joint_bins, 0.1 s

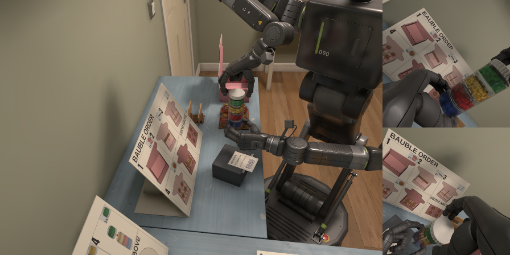R joints 125 30 -117 126 90 -99 149, 370 -179 312, 3 -1 -100, 47 -88 2, 61, tips 15 8 124, 24 85 126, 6 84 125, -10 40 63, -21 40 57. L joints 28 15 -59 89 114 -19 8, 379 -174 189, -37 -93 0, -93 37 0, 45, tips 13 -14 124, 23 -74 126, 6 -74 125, -10 -38 58, -22 -42 51. Torso joints 393. Base. Camera 999 294 829, -50 -58 -64, -71 70 -7

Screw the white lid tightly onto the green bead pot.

132 136 126 137 115 138 106 160 128 129 128 128 128 128 128 128 128 128 128 129 128 128 128 129 128 127 129 128 129 129 81 128 128 128 128 128 128 128 128 128 128 128 128 128 128 128 127 128 128 128
